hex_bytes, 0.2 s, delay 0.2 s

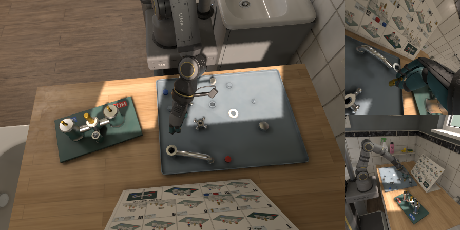R -3 672 263, 0 100 0, -48 1 -88, 5, tips 13 30 104, 21 47 106, 6 49 106. Base. Camera 1600, -3 91 41, 100 3 0

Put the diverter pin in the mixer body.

6799CA7C2800800800FFF800800800800800800800800800800800800
